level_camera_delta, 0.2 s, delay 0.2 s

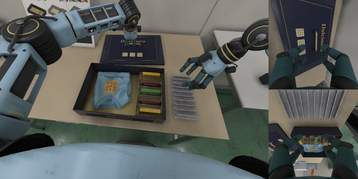R 212 370 264, -44 90 5, -9 1 -100, 54, tips 18 -35 131, 19 35 131, -19 35 131, -19 -35 131. L -16 405 554, 1 86 50, 3 -50 86, 38, tips 18 27 131, 19 -27 131, -19 -27 131, -19 27 131. Base. Head 6 60. Camera 536, 0 87 50, 100 0 0

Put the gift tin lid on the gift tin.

R530496486501500511505t500497500i500503500m500503500r500497500 L510532526508499500499t500499500i500501500m500501500r500501500 B500500500
